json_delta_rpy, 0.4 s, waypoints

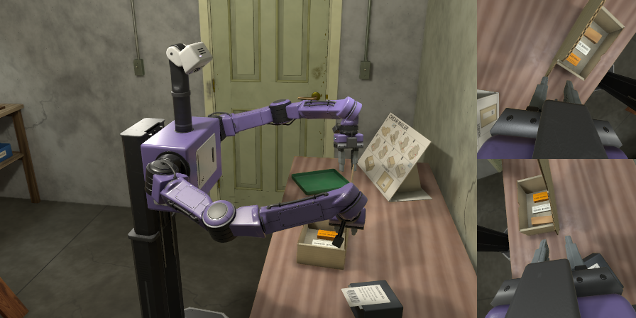R 635 -214 1033, -3 64 -77, 100 1 -3, 35. L 616 145 1074, 5 -21 -98, -93 -37 3, 34. Base. Camera 670 -1407 1736, -27 89 -38, 96 28 -3

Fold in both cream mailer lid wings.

{"right": {"position": {"x": 0.0, "y": -0.1, "z": 0.1}}, "left": {"position": {"x": 20.0, "y": 1.9, "z": 6.0}, "rotation": {"roll": -1.3, "pitch": -2.5, "yaw": -22.3}}}
